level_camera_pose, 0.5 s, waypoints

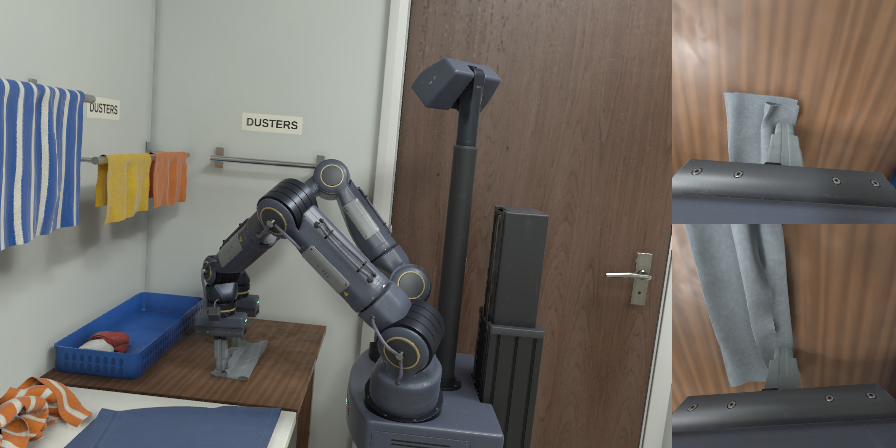R -216 535 1558, 5 100 0, -99 5 9, 0. L -224 535 1392, 5 100 -1, -100 5 9, 0. Base. Camera 552, 1 13 99, 100 -8 0
R446634639505600500401505509000 L444634598505600499400505509000 B500500500

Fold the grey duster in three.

R448634639505600500401505509026 L446634598505600499401505509026
